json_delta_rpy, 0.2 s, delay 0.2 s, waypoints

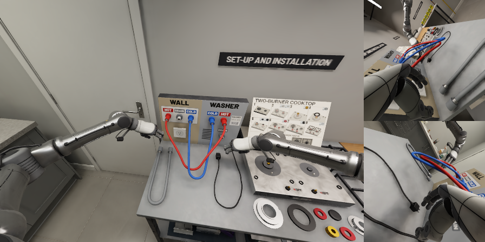R 673 -216 968, 40 3 -91, -1 100 3, 55, tips 13 15 134, 26 86 135, 7 86 136, -11 43 71. L 669 250 1023, 40 -10 -91, -4 99 -13, 54, tips 13 -16 134, 26 -86 135, 7 -86 135, -11 -43 71. Base. Camera 141 12 1591, 77 11 -62, 14 -99 0

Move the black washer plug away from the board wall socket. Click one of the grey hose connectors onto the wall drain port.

{"right": {"position": {"x": 21.0, "y": 65.6, "z": -40.0}, "rotation": {"roll": -1.5, "pitch": -1.0, "yaw": -0.3}, "thumb": {"thumb_x": 0.4, "thumb_y": -0.5, "thumb_z": -0.1}, "index": {"index_x": -0.2, "index_y": -0.7, "index_z": -0.1}, "ring": {"ring_x": 0.0, "ring_y": -0.1, "ring_z": -0.8}}, "left": {"position": {"x": 23.2, "y": -6.8, "z": -76.0}, "rotation": {"roll": 0.2, "pitch": -0.3, "yaw": 0.1}, "grip": 0.53, "thumb": {"thumb_x": 0.1, "thumb_y": 0.3, "thumb_z": 0.3}, "index": {"index_x": 0.0, "index_y": -0.1, "index_z": 0.0}, "middle": {"middle_x": 0.0, "middle_y": -0.1, "middle_z": 0.0}, "ring": {"ring_x": 0.0, "ring_y": -0.3, "ring_z": -0.4}}, "base": {"forward": 0.2, "left": 0.8, "turn_left": 0.0}}
